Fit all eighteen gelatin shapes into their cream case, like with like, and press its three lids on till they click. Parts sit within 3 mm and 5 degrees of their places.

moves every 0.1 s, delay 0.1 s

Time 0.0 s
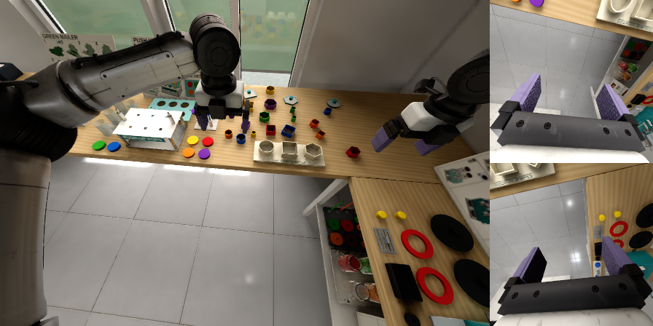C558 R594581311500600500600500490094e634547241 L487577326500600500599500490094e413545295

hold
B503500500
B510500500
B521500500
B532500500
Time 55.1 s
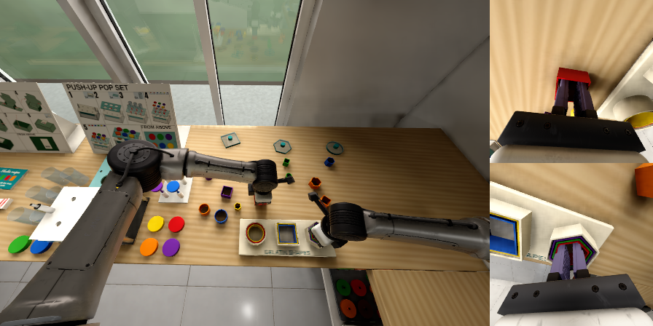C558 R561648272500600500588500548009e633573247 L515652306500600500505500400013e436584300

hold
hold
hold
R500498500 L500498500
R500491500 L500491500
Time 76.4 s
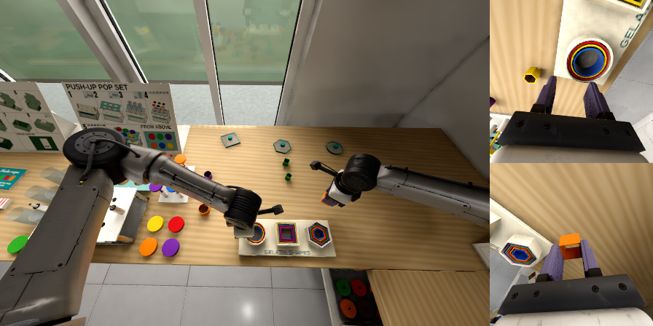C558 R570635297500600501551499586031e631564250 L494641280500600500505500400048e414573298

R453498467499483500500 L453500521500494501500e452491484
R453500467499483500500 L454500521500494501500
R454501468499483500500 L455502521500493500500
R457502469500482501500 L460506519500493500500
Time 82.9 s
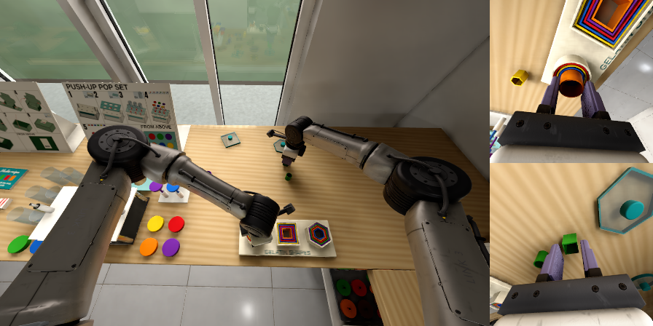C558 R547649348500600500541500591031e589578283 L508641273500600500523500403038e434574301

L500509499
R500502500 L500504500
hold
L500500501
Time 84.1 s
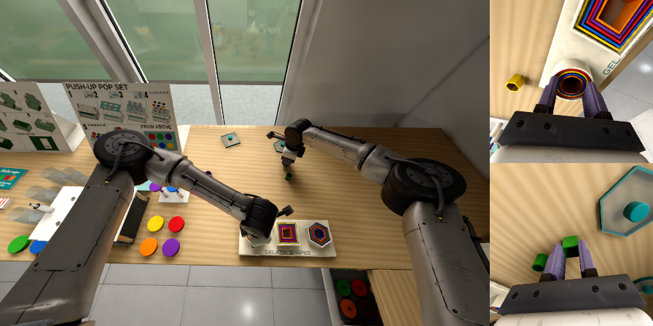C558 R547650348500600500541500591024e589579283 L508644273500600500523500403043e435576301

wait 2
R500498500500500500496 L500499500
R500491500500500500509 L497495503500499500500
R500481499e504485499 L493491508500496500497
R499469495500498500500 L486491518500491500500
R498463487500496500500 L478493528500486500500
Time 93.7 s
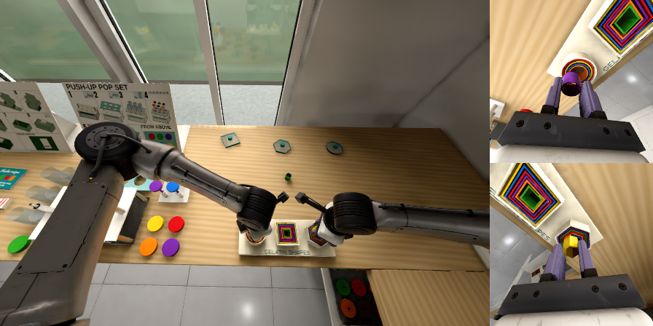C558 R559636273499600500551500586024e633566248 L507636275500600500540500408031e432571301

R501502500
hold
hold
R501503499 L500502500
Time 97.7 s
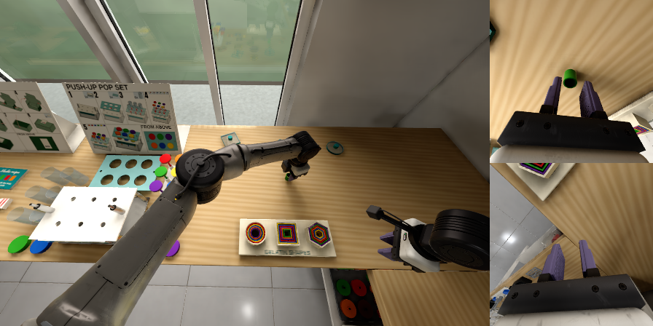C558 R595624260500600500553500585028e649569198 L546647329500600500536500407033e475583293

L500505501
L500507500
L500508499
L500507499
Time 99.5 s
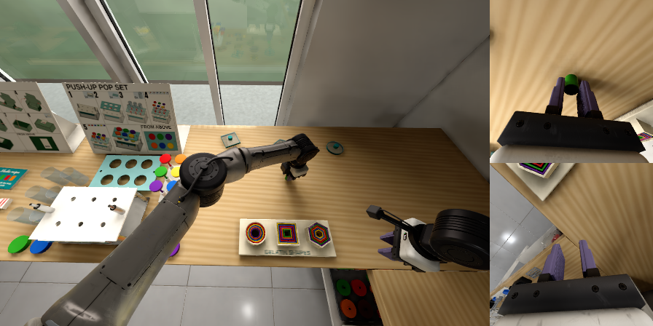C558 R596624260500600500553500585028e649569198 L546650329500600500536500407024e476586292

R522500523500507500500 L499469495500502500500e490478507
R530500532500510499500 L497463487500504500500e485474510
R536500538500512499500 L494469470500505501500e478477511
R539500540500513500500 L491482454499505501500e474484510
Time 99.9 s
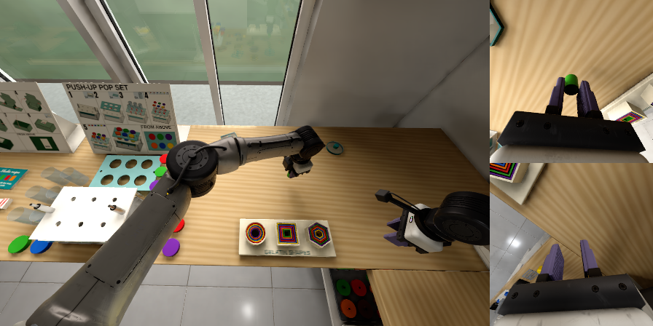C557 R608624273500600500563500577031e648568202 L545636323500600501531501405024e469575296

R540499541500513500500 L489492444499505500500e474489508
R541499541501512500500 L489497442500506500500e479491506
R541500542501512499500 L490501442500506500500e485495504
R541501542500513499500 L489502442499506500500e489496503
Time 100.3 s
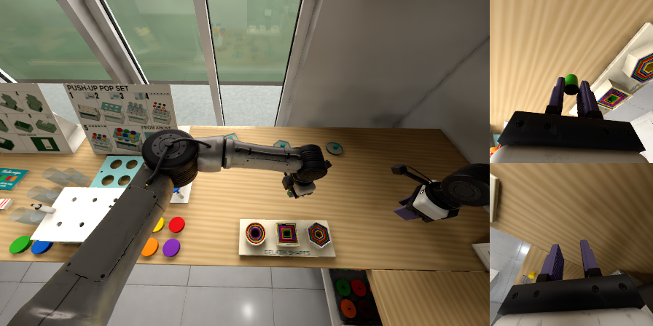C558 R625624290499600500576500564031e647566212 L540634300500600501524501403024e460572299

R540499543500513499500e492492533 L489500442499506500500
R540500543501513500500e490492537 L489501443499506500500
R541499542501513499500 L491500446499506500500
R541502541500512499500 L492503451499505501500
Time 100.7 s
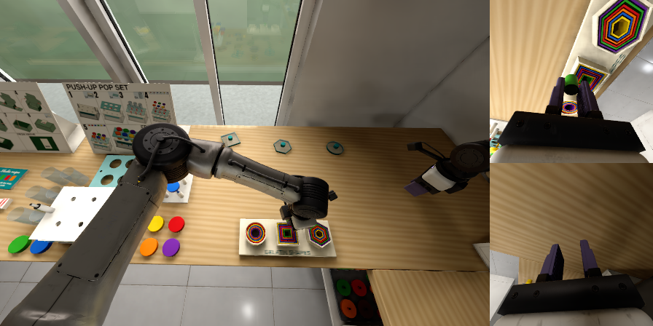C557 R640624305499600500586501551031e645564223 L536634279501600501516501401024e459570299

R539507541500512499500 L493503462499504501500
R536517538501513499500 L495504475499503500500
R527529529501512499500 L498503488
R517538518501511499500 L499502495
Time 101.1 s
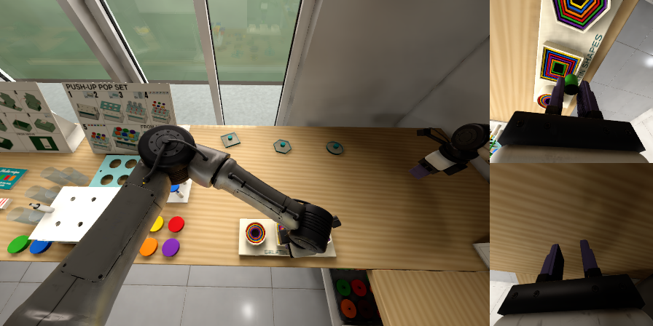C557 R657630322500600500594500533031e635568245 L534635265500600500511500401024e461571298

R508536509500509499500
R503527504500506500500
R501514502
R501505500
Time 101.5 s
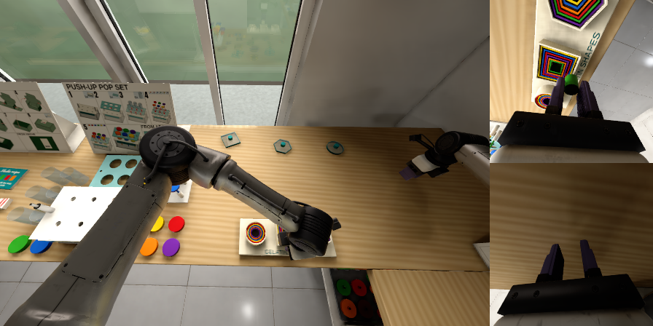C558 R659641324499600500597501524031e631574250 L533635265500600500511500401024e461571299

R500500500
hold
hold
hold
B500500505
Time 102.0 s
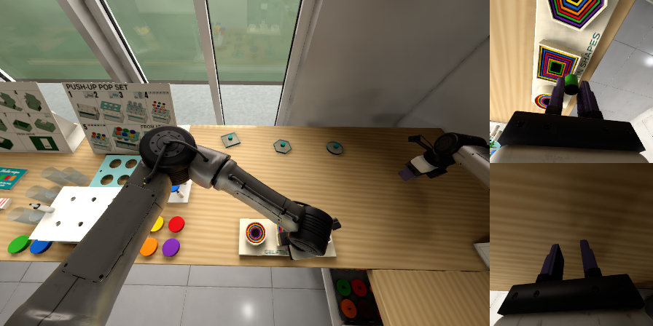C558 R659642324500600500597500524031e631575251 L534635265500600500511500401024e461571299

B500500517
B500500535
B500500551
B500500562
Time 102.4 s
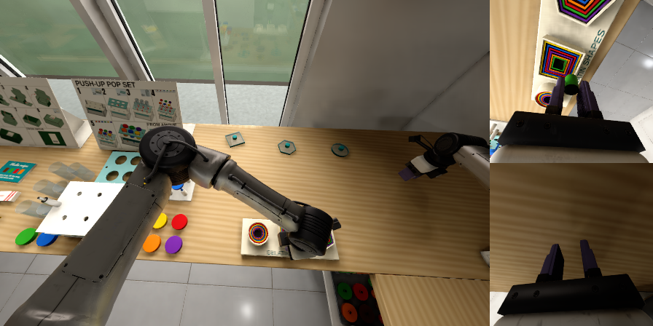C558 R659642324500600500597500524031e631575251 L534635265500600500511500401024e461571299

B500500567
B500500566
B500500558
B500500544
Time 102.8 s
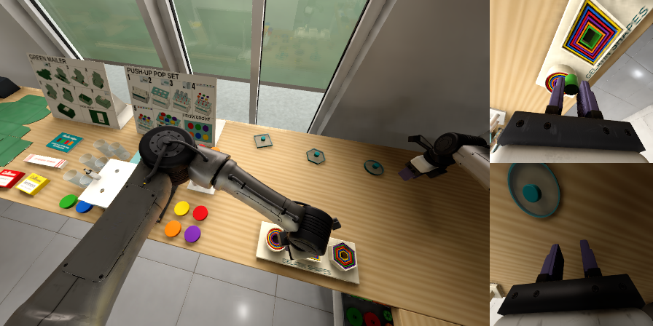C558 R659642324500600500597500524031e631575251 L534635265500600500511500401024e461571299

B500500527
hold
hold
hold
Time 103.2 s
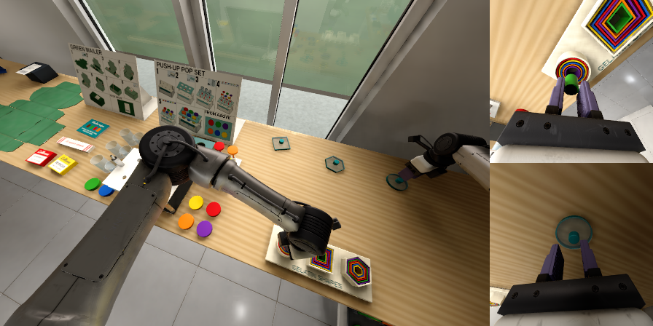C557 R659642324500600500597500524031e631575251 L533635265500600500511500401024e461571298

hold
hold
R501504501 L500500500
R502508502 L501501500
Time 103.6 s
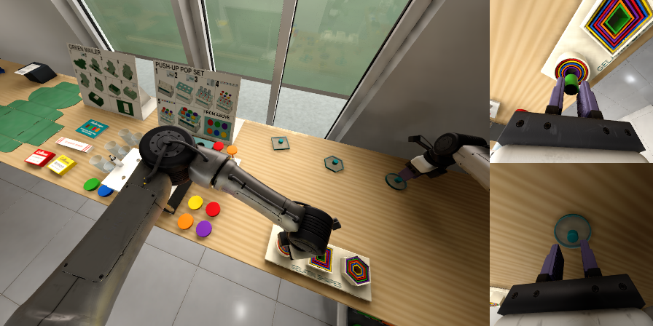C558 R659642324500600500597500524031e631575251 L534635265500600500511500401024e461571299

R501510502 L501503500
R500511501 L500506500
R500513500 L500512500
R500516499 L500516499
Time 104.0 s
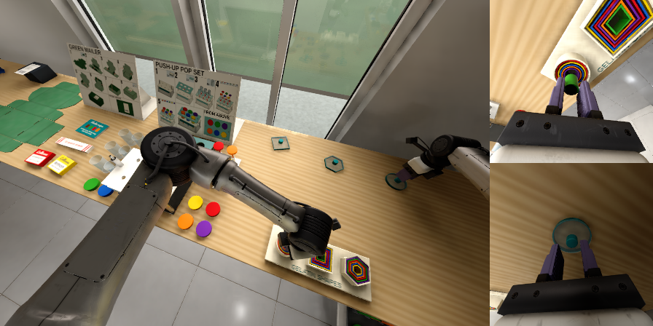C558 R659646325500600500597500524031e629578253 L534637265500600500511500401024e462573298

R500517500 L500518500
R500515500 L500517500
R500510500 L500512500
R500505500 L500506500
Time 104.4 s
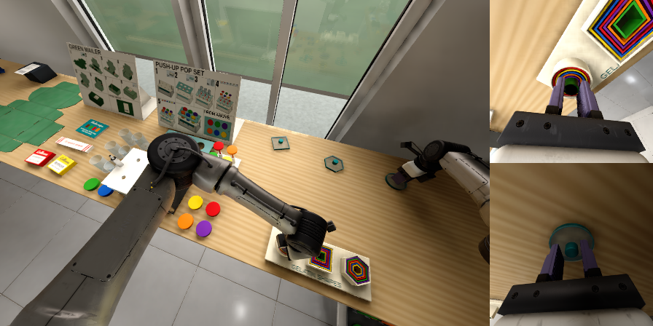C558 R659652325500600500597500524031e628581254 L534644265500600500511500401024e462576298

hold
hold
R500500500500500500497 L500500500500500500505
R501500500500500500496
hold
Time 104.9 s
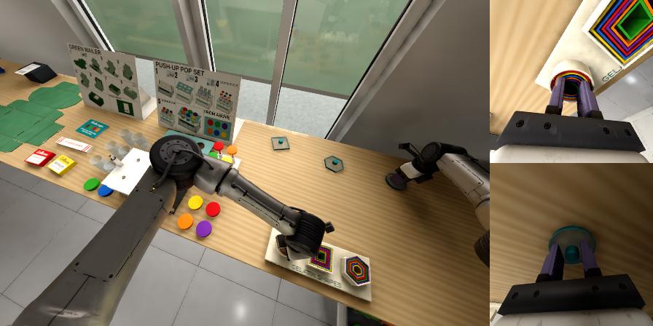C558 R659654325500600500597500524031e627582254 L534645265500600500511500401024e462577298

hold
R499500500500500500497
hold
R500500500500500500497
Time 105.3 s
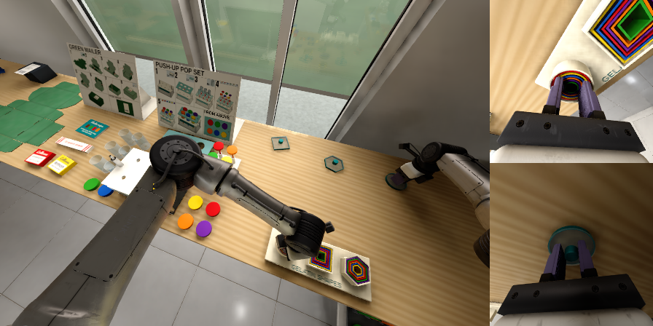C558 R659654325500600500597500524024e627582254 L534645265500600500511500401029e462577298

hold
hold
R500500500
R500499500 L499498500
R500491500 L499492500
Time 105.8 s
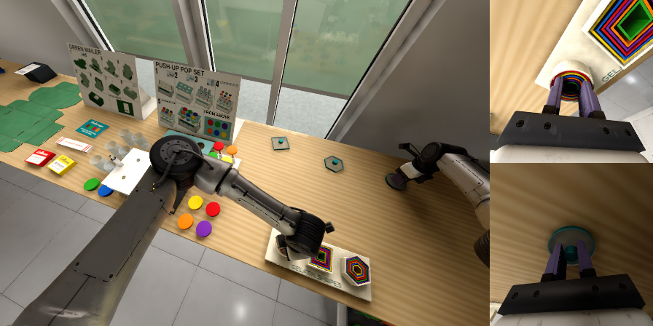C558 R659654325500600500597500524021e627582254 L534645265500600500511500401029e462577298

R499481500 L497484502
R496469498500499500500 L489478506
R488462495500497500500e516471481 L479475512
R472469489500495500500 L466481517
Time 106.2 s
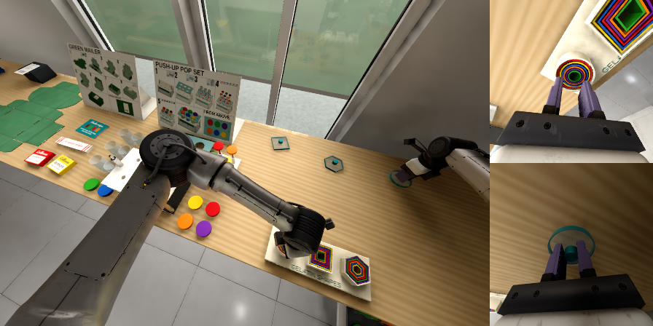C558 R658644324500600500597500525021e630578251 L531638266500600500511500401029e459574299

R456482483500493500500 L457490522
R448494478500492501500 L452498523
R446498477500491501500 L452499523
R446500478499491501500 L453500524e448492497
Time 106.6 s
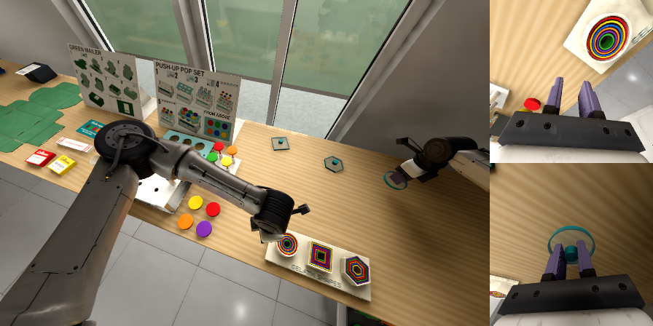C558 R637638316500600501593500536021e639569237 L511635277500600500511500401029e435569301

R446500479499491500500e505495489 L454500525e450491494
R446501479499491500500e503495493 L454500524
R446500479500491501500e502495495 L454500523
R447501478500491501500 L457501521
